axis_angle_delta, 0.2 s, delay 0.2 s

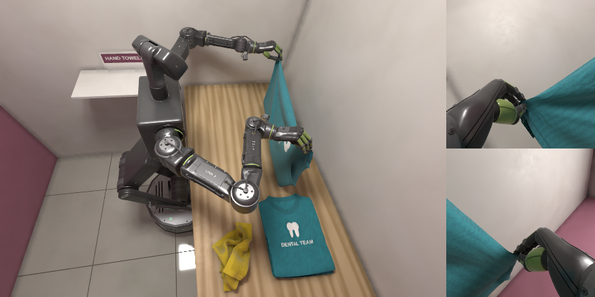R 561 -277 371, 63 -56 -54, 57 -13 81, 0, tips 11 49 121, 23 55 127, 4 54 126, -12 47 122, -27 49 109. L 655 318 367, 75 -22 -62, -58 23 -78, 0, tips 20 -49 120, 24 -62 127, 4 -52 123, -13 -52 121, -28 -53 109. Base. Camera 107 -666 1020, 16 54 -82, 98 -19 7

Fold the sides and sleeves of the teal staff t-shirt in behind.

right position: -0.5 0.0 -0.8; rotation: 0.28 0.96 0.10 0.9; thumb: 0.6 1.3 -0.5; index: -0.3 -1.5 -0.6; middle: 0.0 -0.8 -0.3; ring: 0.0 0.0 0.0; little: 0.0 0.1 0.0
left position: -0.4 0.0 -0.9; rotation: 0.48 0.87 -0.15 0.7; thumb: 0.1 -2.9 -2.0; index: -0.5 2.8 -1.2; middle: 0.1 0.6 -0.3; ring: 0.0 0.0 0.0; little: 0.0 0.0 0.0
base: 0.0 0.0 0.0
